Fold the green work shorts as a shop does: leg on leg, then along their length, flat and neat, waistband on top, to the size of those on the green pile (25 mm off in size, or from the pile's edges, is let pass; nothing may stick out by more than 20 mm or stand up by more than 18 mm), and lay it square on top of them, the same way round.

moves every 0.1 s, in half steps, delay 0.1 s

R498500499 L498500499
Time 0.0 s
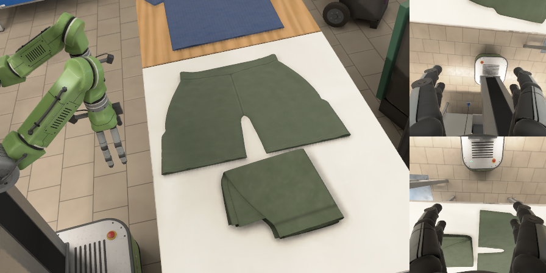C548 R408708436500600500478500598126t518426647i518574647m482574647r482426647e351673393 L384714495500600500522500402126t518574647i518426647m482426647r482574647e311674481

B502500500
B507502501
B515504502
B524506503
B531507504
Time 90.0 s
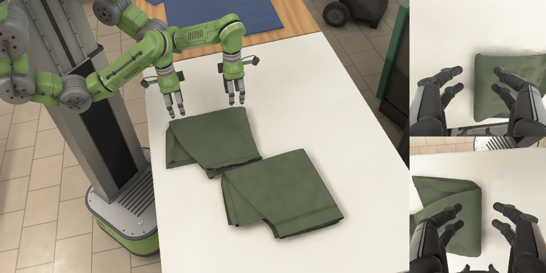C548 R443742501506599490484511598056t518464647i518536646m482536646r482464646e369703485 L494742509497599489516489402056t519536647i518464646m482464646r482536646e428699548

hold
L497498499
hold
R499506494t500501500i500499500m500499500r500501500 L496504498t500498500i500503500m500503500r500497500
R502516487 L498516489t500494499i500509499m500509499r500491499
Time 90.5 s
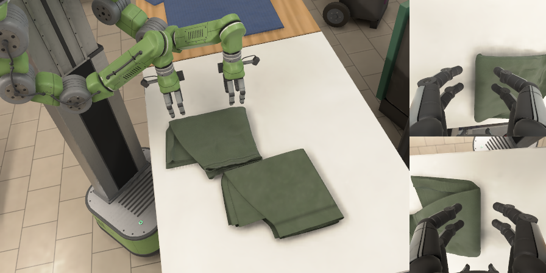C548 R443742501506599490484511598056t518464647i518536646m482536646r482464646e369703485 L494743509497599489516489402056t519536646i518464646m482464646r482536646e428699547

R503526482t500502500i500497500m500497500r500503500 L500526484t500498500i500503500m500503500r500497500
R506528478t500507499i500490499m500490499r500510499 L502528480i500499501m500499501r500501501
R506530478t500502500i500498500m500498500r500502500 L502528480t500501501i500497501m500497501r500503501
R504528479 L500528481
R502526485 L498526485
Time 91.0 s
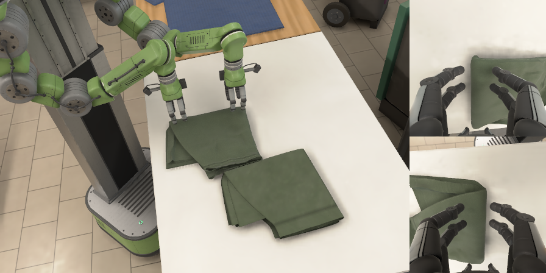C548 R445750496506599490484511598046t518468646i518530646m482530646r482470646e369707484 L495749505497599489516490402050t519533646i518467647m482467647r482533647e429702546

R499522491 L498522492
R498518497 L497518499
R497518499 L498516501
R498516501 L497516499
R498518501 L497518499
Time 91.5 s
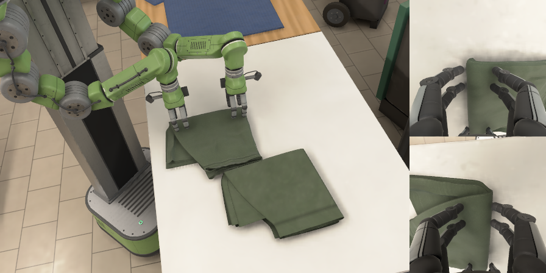C548 R445755495506599490484511598050t518467647i518533646m482532646r482467646e368709483 L495755504497599489516490402050t519533647i518467647m482467647r482533647e429704546

R499518498 L497518499
R497518499 L497516499
R497514499 L497512499
hold
hold
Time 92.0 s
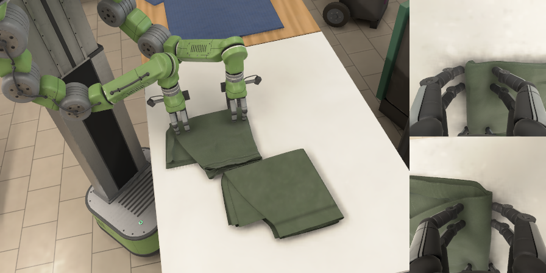C548 R445759495506599490484511598050t518467647i518533646m482533646r482467646e368710483 L495759503497599489516489402050t519533647i518467647m482467647r482533647e429705546

Rm500501500
hold
Rt500504499i500495499m500495499r500505499 L497504499t500497499i500505499m500505499r500495499
R498502497t500512498i500484497m500483497r500516497 L498504497t500489498i500516497m500516497r500484497
R499502494t500521494i500470491m500470491r500529491 Lt500480494i500529491m500529491r500471491
R499502494t500529489i500460482m500460482r500540482 L498502497t500471489i500539482m500539482r500460482
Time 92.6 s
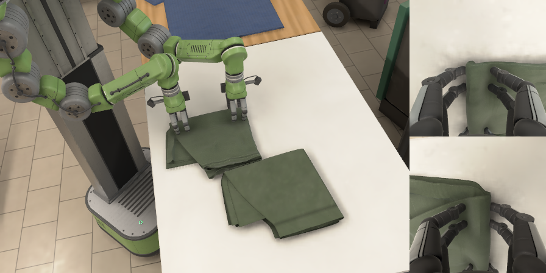C548 R446759494506599490484511598026t518478644i518519644m482519644r482480644e368710483 L495759503498599489516489402026t518523645i518481644m482481644r482520644e429705546

R497504495t500524491i500469486m500469486r500532486 L498502497t500476491i500530486m500531486r500469486
R498502497t500512497i500485495m500483495r500518494 Lt500487497i500513496m500515495r500485495
R497504495t500509498i500489497m500487497r500515496 L498502497t500490498i500509499m500512497r500488497
R497506495501500502500t500501501i500498501m500497501r500504500 L500504496t500497501i500500503m500502501r500497501
R496506493t500494503i500508504m500507504r500494503 L499504494t500504503i500491505m500492504r500507504
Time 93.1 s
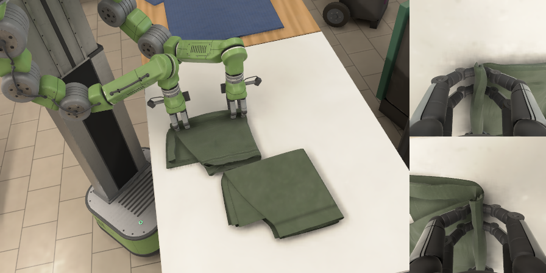C548 R446759493507599490484511598008t518487643i518510642m482511643r482489643e368710483 L495759502498599489516489402008t518515644i518490642m482489643r482511643e429705545

R498506492t500492503i500511505m500511504r500490504 L499504494t500507503i500488505m500489504r500511504
R498504492t500494503i500508504m500508503r500492504 L499504494t500505503i500491504m500491504r500509504
R499504494i500505502m500505502r500494503 L500504496t500504502i500495502m500495502r500508503
R499504494t500498501i500499500m500499500r500498501 L500504496t500498500i500505499m500505499r500499500
R498504492t500509497i500484494m500484494r500514495 L499504494t500488496i500520493m500519493r500484495
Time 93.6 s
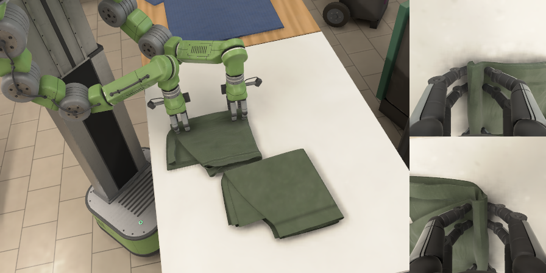C548 R446759492506599490484510598023t518482646i518521647m482521647r482482646e368710483 L495759501498599488516489402023t518518646i518479647m482480647r482517646e430705545

R498506492t500519492i500469486m500469486r500528487 L499506494t500479490i500533484m500532484r500471486
R499504494t500527486i500460476m500461476r500538477 L499506494t500472485i500538477m500538477r500464478
R497504495m500466479 L498504497r500467479
R497506495i500468480r500534479 L498504497i500532480
R497508495t501522488m500468481 L498504497
